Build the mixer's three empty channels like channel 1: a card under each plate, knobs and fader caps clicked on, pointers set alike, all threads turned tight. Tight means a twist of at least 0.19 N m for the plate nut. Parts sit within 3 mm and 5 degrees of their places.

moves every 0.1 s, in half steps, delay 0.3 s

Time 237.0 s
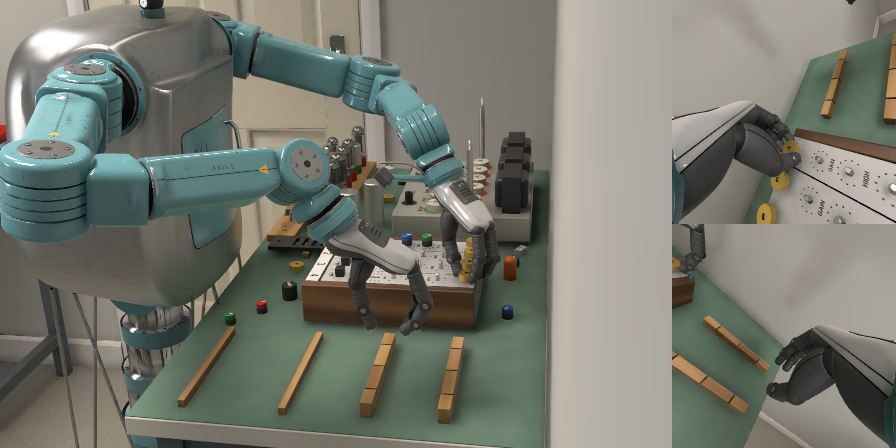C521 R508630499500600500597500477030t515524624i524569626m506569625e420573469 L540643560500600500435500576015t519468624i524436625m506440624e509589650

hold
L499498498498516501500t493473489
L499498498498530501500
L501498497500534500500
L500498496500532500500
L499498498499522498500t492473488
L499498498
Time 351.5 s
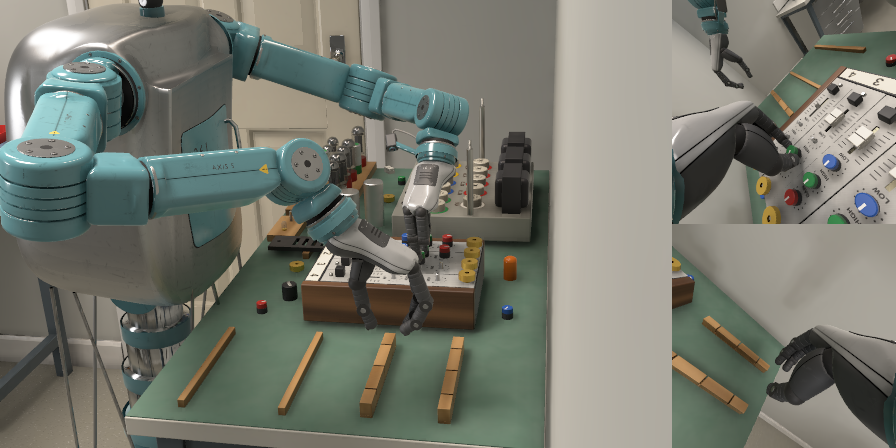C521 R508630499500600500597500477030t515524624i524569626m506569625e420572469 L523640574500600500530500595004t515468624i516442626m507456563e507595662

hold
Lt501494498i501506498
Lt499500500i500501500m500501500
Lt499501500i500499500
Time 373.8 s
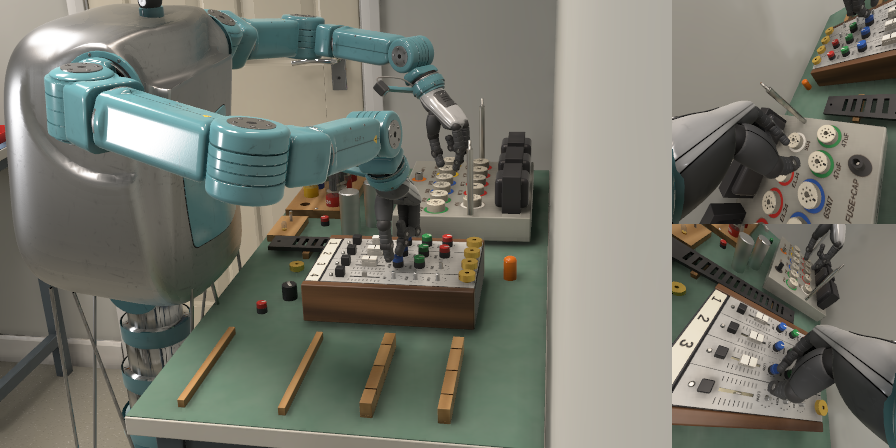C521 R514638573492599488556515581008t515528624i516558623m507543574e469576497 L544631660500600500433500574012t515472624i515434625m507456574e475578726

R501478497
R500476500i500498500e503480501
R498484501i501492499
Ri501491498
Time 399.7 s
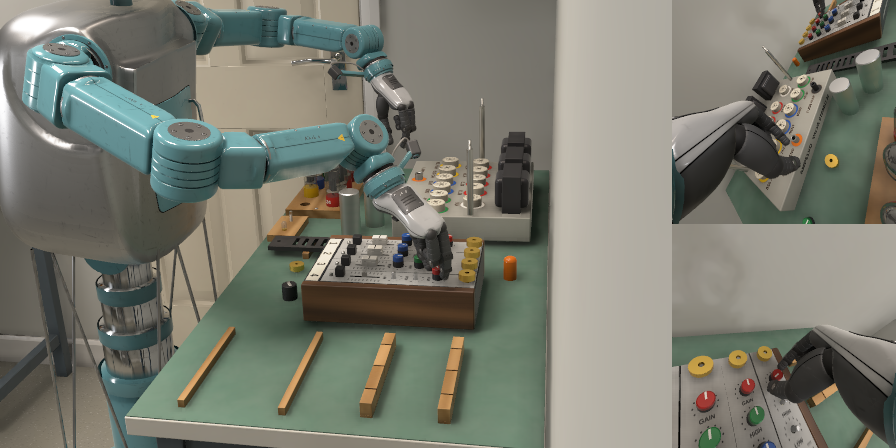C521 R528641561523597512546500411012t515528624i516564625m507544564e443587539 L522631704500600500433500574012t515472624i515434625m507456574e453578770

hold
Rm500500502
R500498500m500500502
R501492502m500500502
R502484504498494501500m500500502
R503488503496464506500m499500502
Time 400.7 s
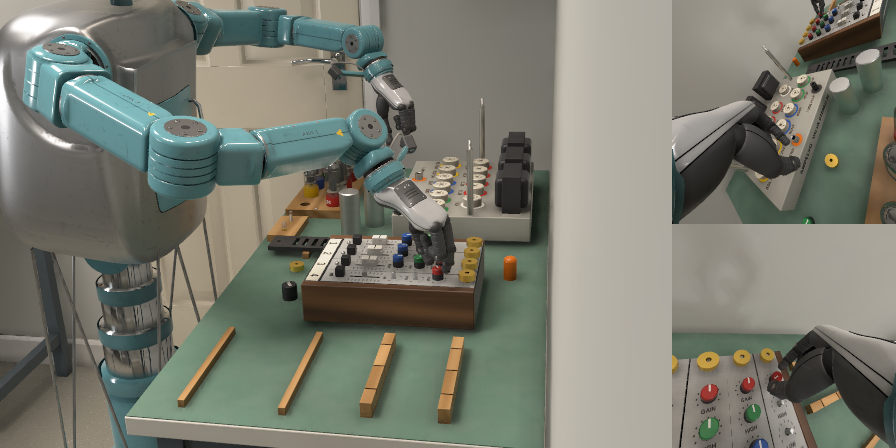C521 R529639561518597514561500421012t515528624i515565626m506543573e442586538 L522631704500600500433500574012t515472624i515434625m507456574e453578770

R503498503488410503500
R503500501487412501500
R503500501487414499500
R501504502486414497500
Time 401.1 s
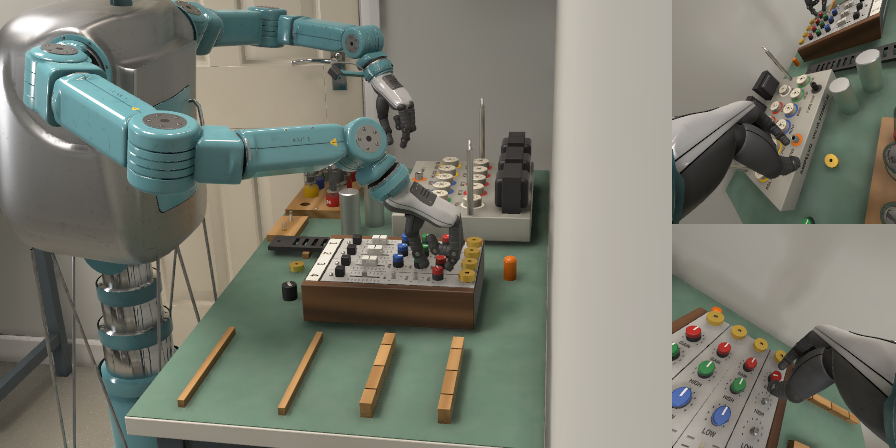C521 R529639562503599513597500475012t515528624i515565626m506543574e437582532 L522631704500600500433500574012t515472624i515434625m507456574e453578770

R499510503487416495500
R499510503491442495500
R499504503497474497500
hold
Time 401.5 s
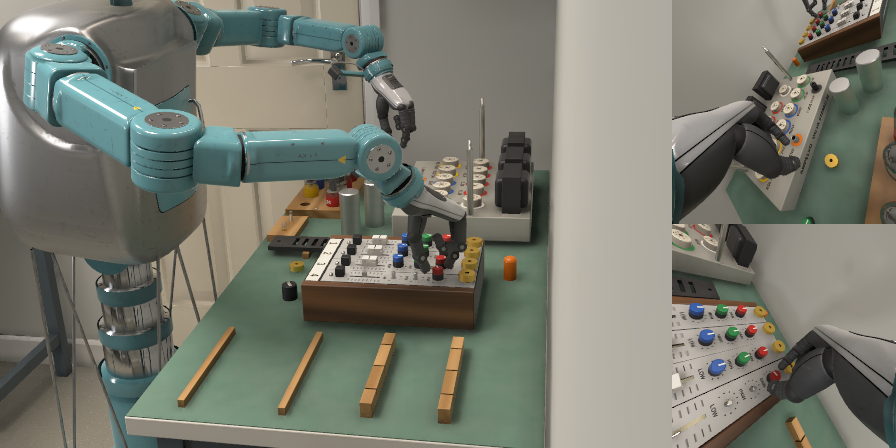C521 R529639561499600503593500537012t515528624i515565626m506543574e438582533 L522631704500600500433500574012t515472624i515434625m507456574e453578770

hold
Rt500502500i500498500
Rt500505500i501495500
Ri501494500
Rt500504500i501494500
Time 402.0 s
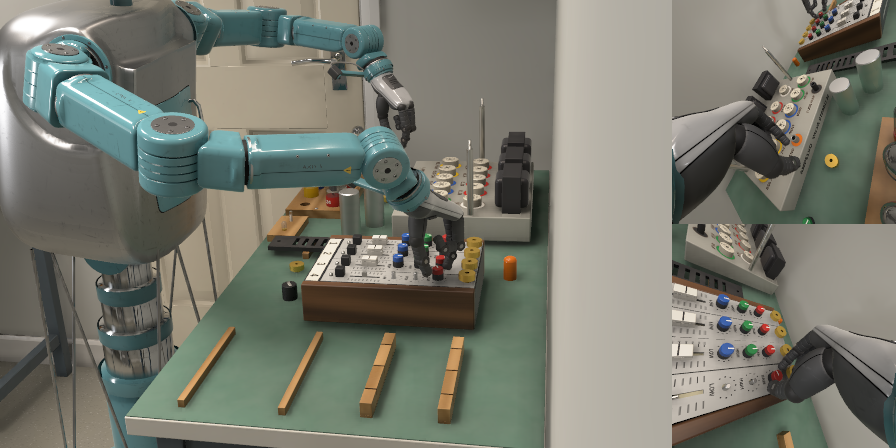C521 R529640562501600500584499554012t515528624i515565626m506543574e440584535 L522631704500600500433500574012t515472624i515434625m507456574e453578770

Rt500504500i500494500
Rt500503499i500496499
Rt501507498i501492497m500500498
Rt501511496i502488495m501500497
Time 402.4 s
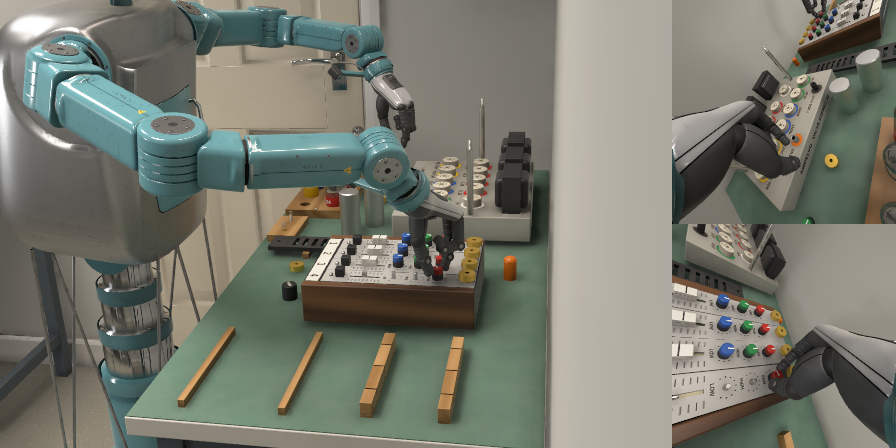C521 R529640562500600500584499554005t515532625i516561626m506543574e440584535 L522631704500600500433500574012t515472624i515434625m507456574e453578770

Ri502489496
Rt501512496i502488496m500500497
Rm500500497
Rm500500497
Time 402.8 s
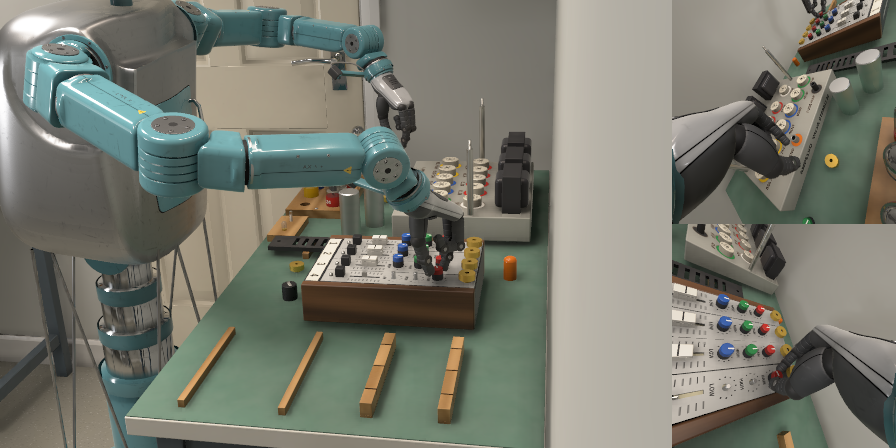C521 R529640562500600500584499554003t515533624i516559625m506543572e440584535 L522631704500600500433500574012t515472624i515434625m507456574e453578770

hold
Rm500500497
hold
R499500498
Rm500500497
R501500497
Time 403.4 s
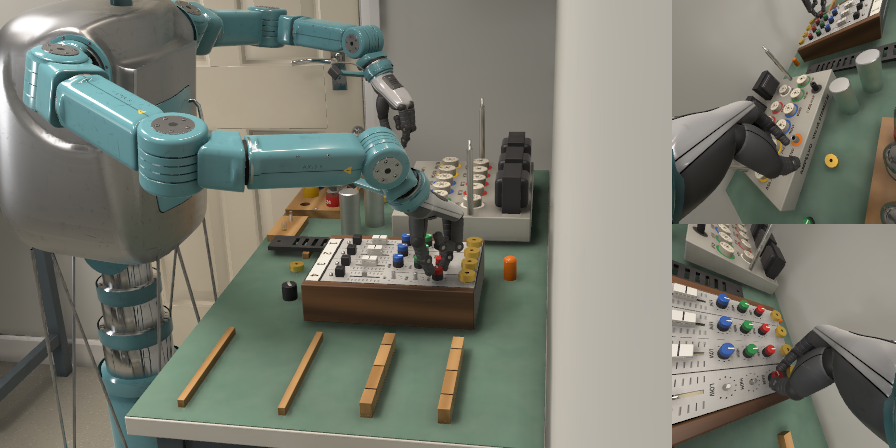C521 R529640562500600500584499554003t516533624i516559625m507543568e440584535 L522631704500600500433500574012t515472624i515434625m507456574e453578770

hold
R499500498m500501499
hold
R499500498500512500500
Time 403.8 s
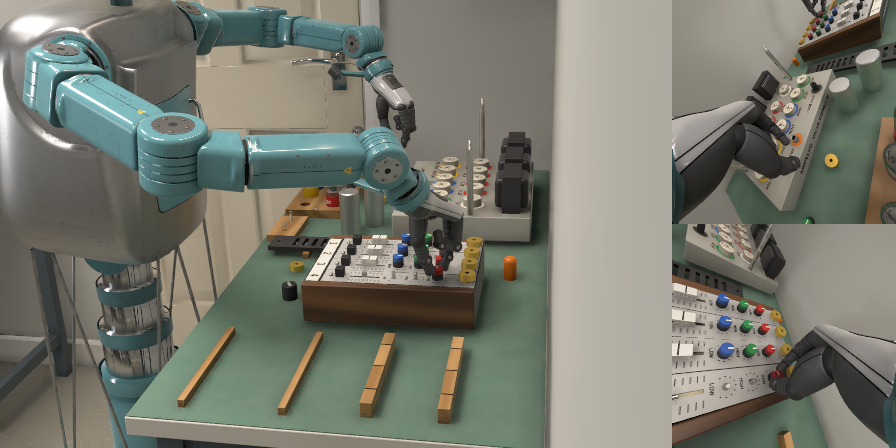C521 R529640561500600500584499554003t516533624i516559626m507544564e440584535 L522631704500600500433500574012t515472624i515434625m507456574e453578770

R499500498498540501500e491482484
R500502500498564501500
R499502498500578500500e492498492
R499502498502584499500
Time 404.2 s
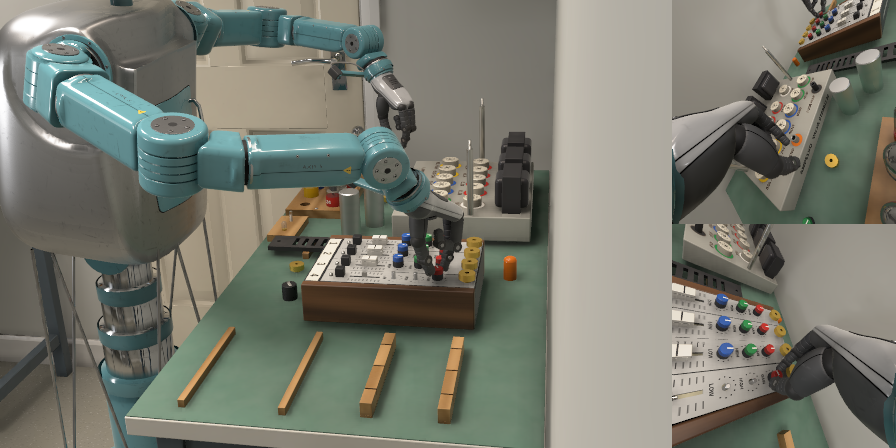C521 R529640561500600500586499551004t516533624i516559626m507544563e439584534 L522631704500600500433500574012t515472624i515434625m507456574e453578770

R502502499500586500500
R502502499500586500500
R502502499500586500500
R502502499500586500500
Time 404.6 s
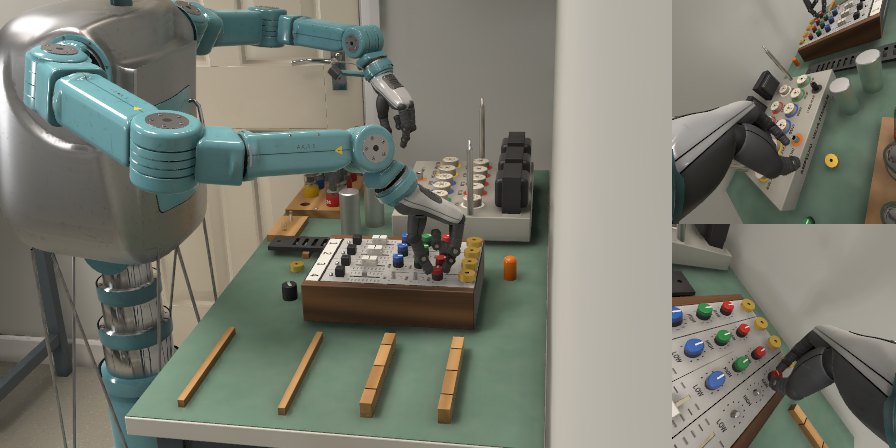C521 R529640561500600500600500500004t516533624i516559626m507545563e438582533 L522631704500600500433500574012t515472624i515434625m507456574e453578770

R502502499498586501500e543502556
R500502500498586501500
R499502498498586501500
R500502500500580500500e542496576
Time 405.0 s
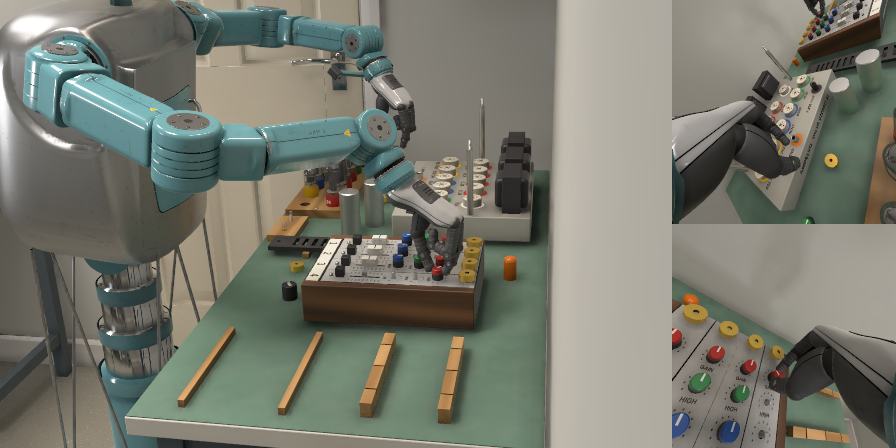C521 R529640561500600501581501441004t516533624i516559625m507545563e445585540 L522631704500600500433500574012t515472624i515434625m507456574e453578770

R500502500500550500500
hold
hold
hold
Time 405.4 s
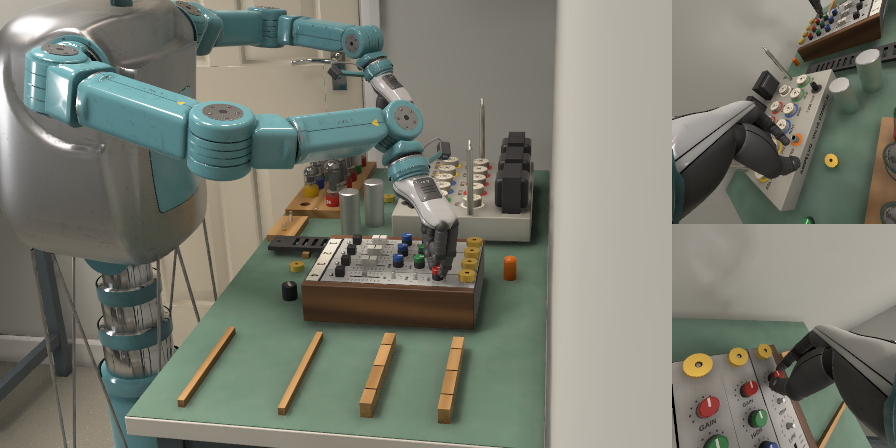C521 R529640561500600501531501405004t515533624i516559625m507545563e454585555 L522631704500600500433500574012t515472624i515434625m507456574e453578770

R500502500500506500500
R500502500500512500500
hold
hold
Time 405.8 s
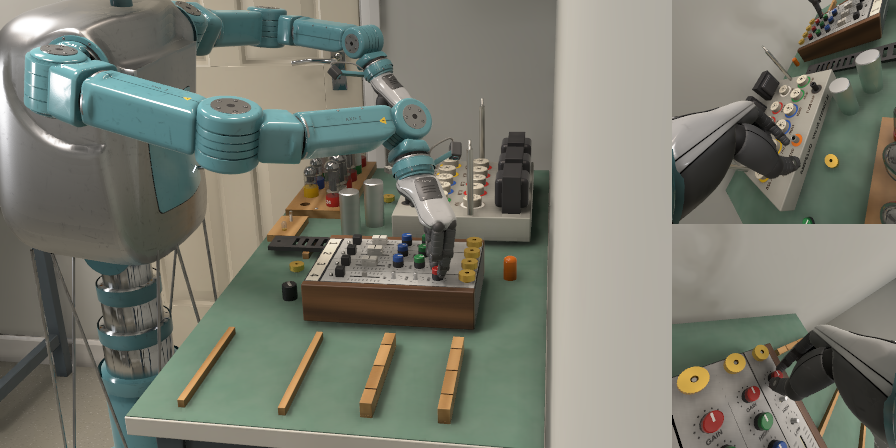C521 R529640561500600501524501403004t515533624i516559625m507545563e456584557 L522631704500600500433500574012t515472624i515434625m507456574e453578770

R500502500500500500500t501509498i501491497
Rt500503499i500497499
Rt500499500i500501500
R500502500500500500500t500499500i500501500
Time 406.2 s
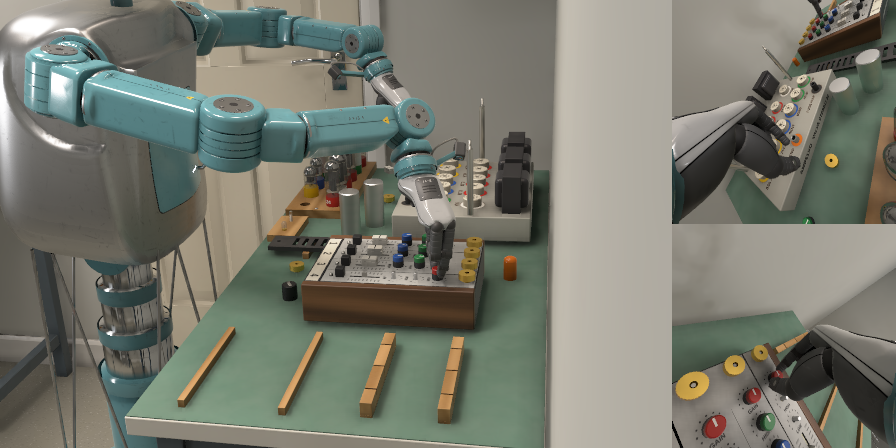C521 R529640561500600500519500402004t515533624i516559625m507545563e456584559 L522631704500600500433500574012t515472624i515434625m507456574e453578770

Rt500498500i500502500
Rt500498500i500502500
Rt500497500i500504500
Rm500500501
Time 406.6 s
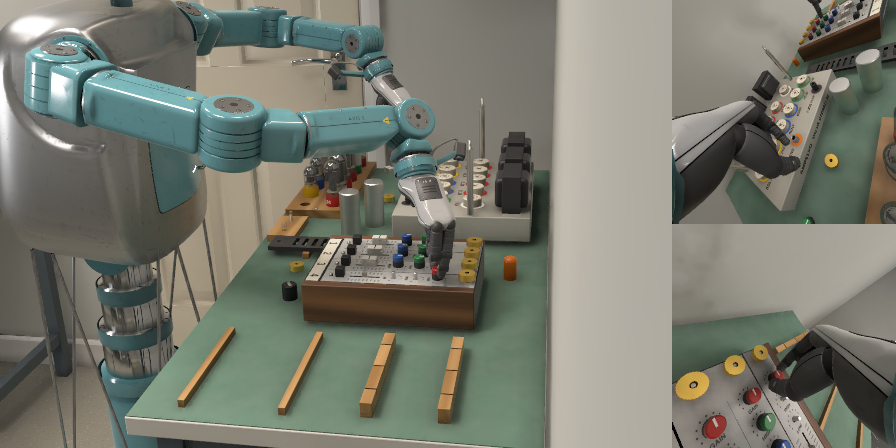C521 R529641561500600500518500402007t515531624i516560626m507545563e456584559 L522631704500600500433500574012t515472624i515434625m507456574e453578770

Rt500499500i499503500m500500502
Rm500499507
Rm500499505
hold
Rm500500502
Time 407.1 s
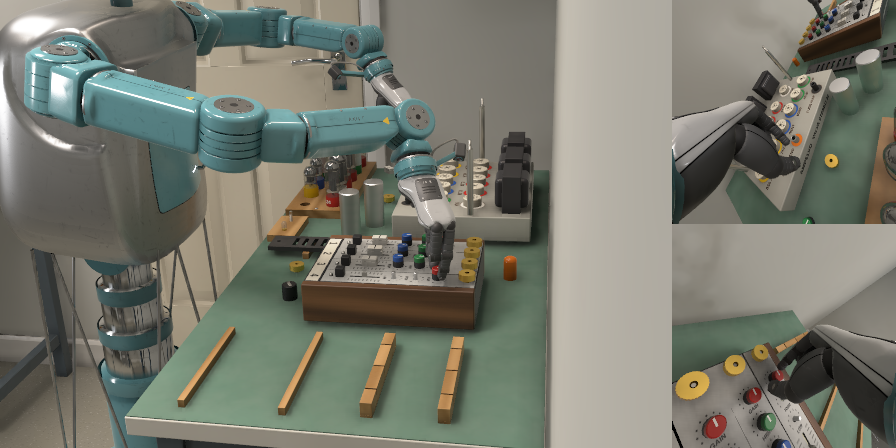C521 R529641561500600500518500402011t515528624i516565626m507544564e456584559 L522631704500600500433500574012t515472624i515434625m507456574e453578770

hold
Rm500500502
R500496500m499500502
R502480499m499500502
R500466500m500500502
R498470505510500502500m500500502
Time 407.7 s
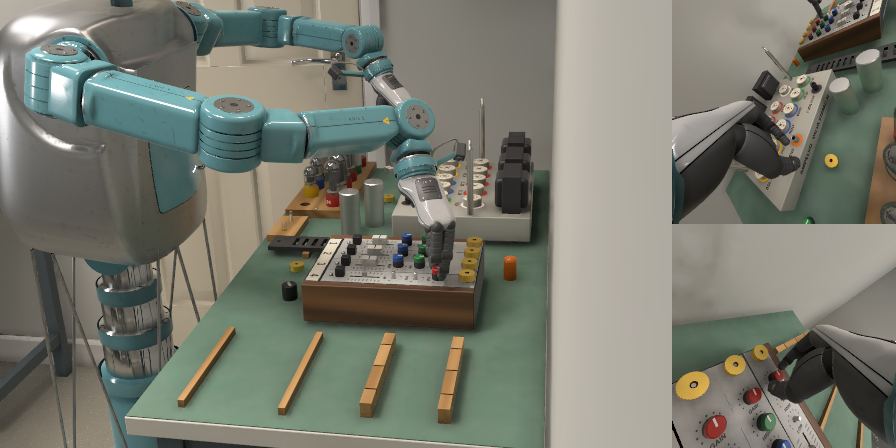C521 R529641561500600500518500402011t515528624i515566626m507543570e456584559 L522631704500600500433500574012t515472624i515434625m507456574e453578770

R494484511519500503500
R494494516521500504500m500501502
R494502516521500504500
R497506508514500503500
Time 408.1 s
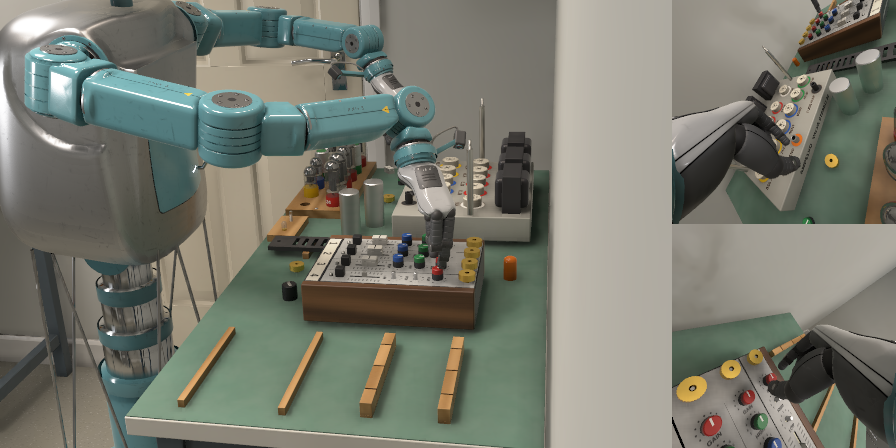C521 R529635562499600503518503402011t515528624i515566626m506543573e456582558 L522631704500600500433500574012t515472624i515434625m507456574e453578770

R499506503
R500508500
R500510500
R500512500
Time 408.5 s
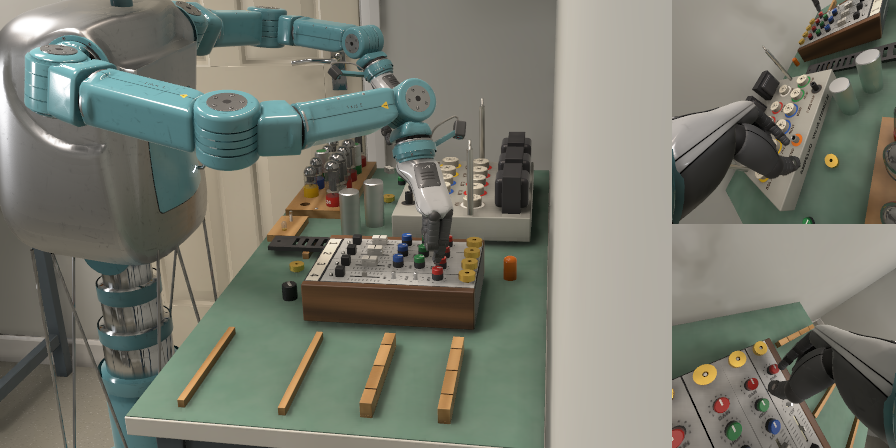C521 R528635565497599517518517403012t515528624i515566626m506544574e455582556 L522631704500600500433500574012t515472624i515434625m507456574e453578770

R500510500
R500512500i500501500
R498518501
R499522503501500502500
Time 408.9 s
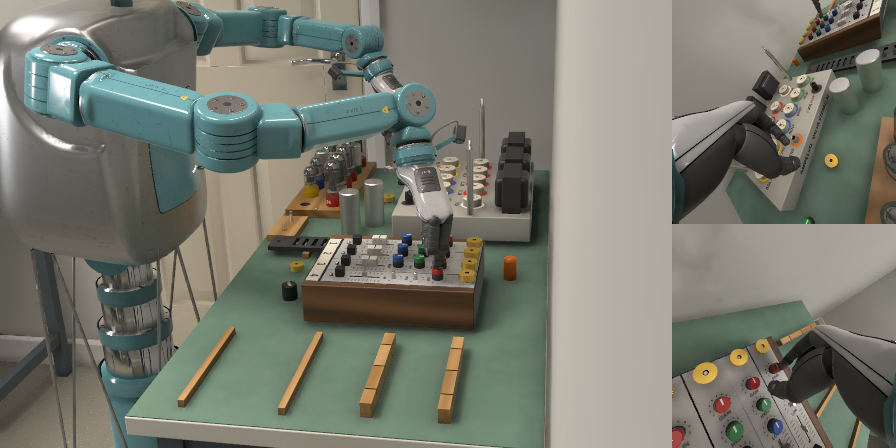C521 R528637565497599517518517403011t515528624i515565625m506544575e455583556 L522631704500600500433500574012t515472624i515434625m507456574e453578770

R499526503i499505501
R500530504
R497534503i499507502
Ri499509503
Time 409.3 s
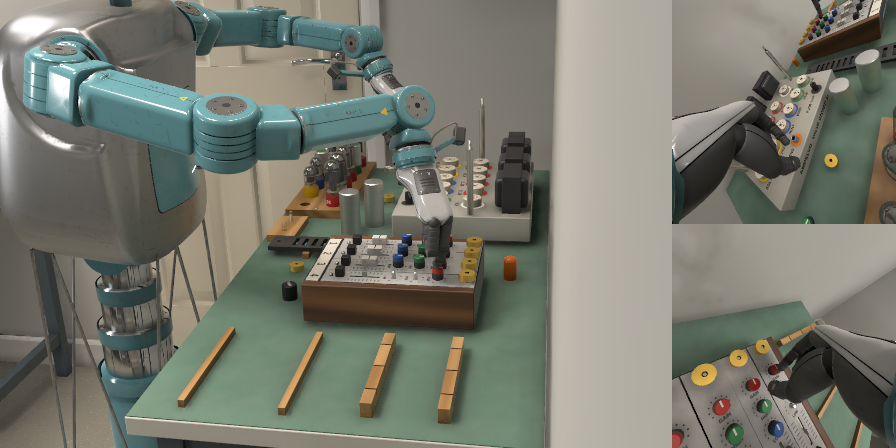C521 R528637564498599516518516403010t515528624i516562624m506544575e455583556 L522631704500600500433500574012t515472624i515434625m507456574e453578770

R498530505i499511503
R499516507i498512503
R499502507i498513504
R497490503i498513503e500486496
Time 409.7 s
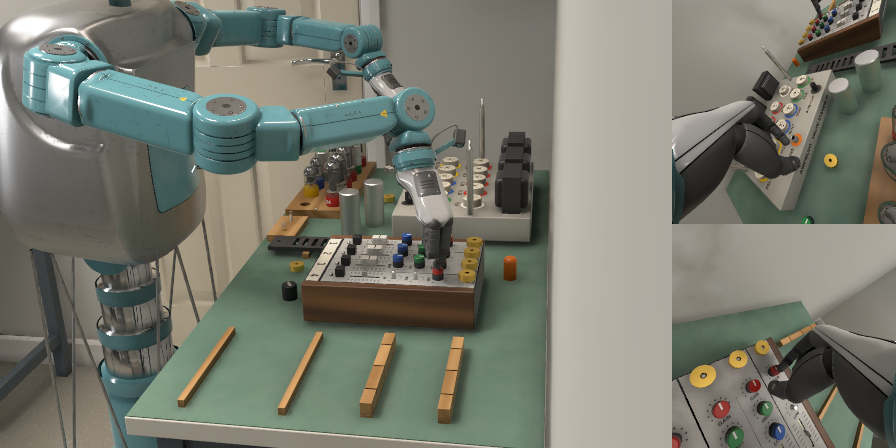C521 R528638564499599516518516403009t515528624i516560623m506544575e455584557 L521631704500600500433500574012t515472624i515434625m507456574e453578770

R498480501i499510502
R499476498i500505501
R500478500i501495499
Ri501492498
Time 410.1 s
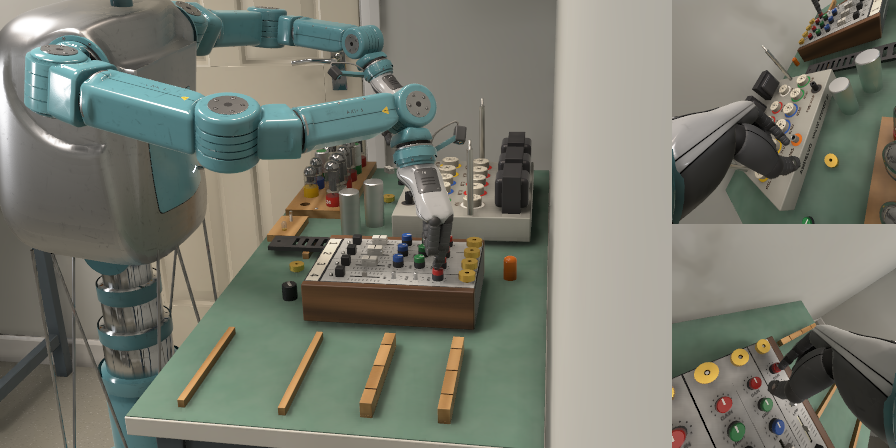C521 R528637565497599516518517403013t515528624i514569626m506544575e456583556 L522631704500600500433500574012t515472624i515434625m507456574e453578770

R500496500
hold
hold
R484498492497486499500 L501506517498502501500t500503500i500497500
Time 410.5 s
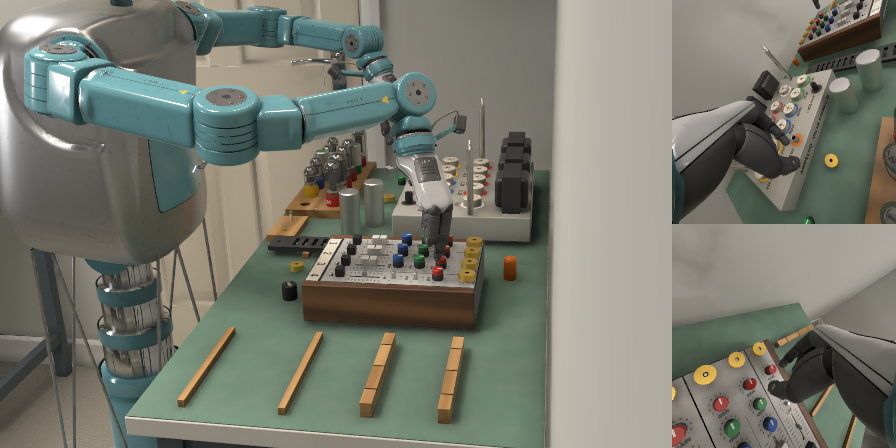C521 R528633565497599517518517403013t515528624i515569626m506544575e456580556 L522631704500600500433500574012t515472624i515434625m507456574e453578770

R466498480497472499500 L501514539497506503500t500506500i500495500
R444498469495456498500 L499524559494510507500
R430496462492444497500 L500530574493512509500
R420498458492436497500 L501534586491512510500
